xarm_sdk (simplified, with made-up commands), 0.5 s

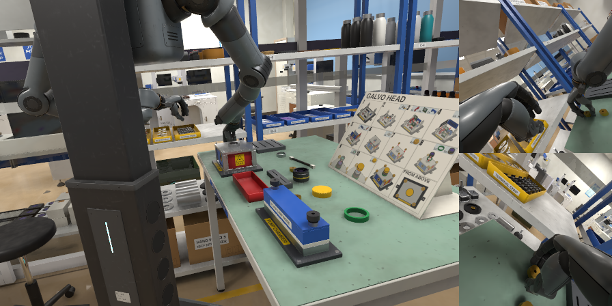R 600 -88 17, 0 0 -100, 85 52 0, 30, tips 17 23 123, 25 68 125, 6 70 125, -13 40 67. L 436 56 207, 56 -12 -82, -81 14 -57, 12, tips 16 -32 123, 25 -61 124, 6 -61 125, -13 -40 67. Base. Camera -687 -522 377, 91 31 -28, 30 -95 -8
right.set_servo_cartesian([599.9, -88.3, 16.8, 180.0, 0.1, 121.5])
right.set_gripper_position(261)
right.move_thumb(17.0, 23.1, 123.3)
right.move_index(25.5, 68.4, 125.0)
right.move_middle(5.6, 69.8, 124.7)
right.move_ring(-13.1, 40.3, 67.1)
left.set_servo_cartesian([436.3, 56.4, 207.3, -145.1, -0.9, -100.4])
left.set_gripper_position(110)
left.move_thumb(16.4, -32.2, 123.2)
left.move_index(24.8, -61.1, 124.1)
left.move_middle(5.6, -61.0, 124.5)
left.move_ring(-13.1, -39.8, 66.5)
base.move(0.0, 0.0, 0.0)

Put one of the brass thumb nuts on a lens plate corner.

right.set_servo_cartesian([599.9, -88.4, 16.8, 180.0, 0.1, 121.5])
right.set_gripper_position(129)
right.move_thumb(17.0, 27.0, 123.4)
right.move_index(24.1, 58.5, 125.0)
right.move_middle(5.6, 60.1, 124.7)
right.move_ring(-13.1, 40.3, 67.4)
left.set_servo_cartesian([436.2, 56.2, 207.4, -145.1, -0.9, -100.4])
left.move_thumb(16.4, -32.3, 123.2)
left.move_index(24.6, -61.2, 124.1)
left.move_middle(5.6, -61.1, 124.5)
left.move_ring(-13.2, -39.8, 66.6)
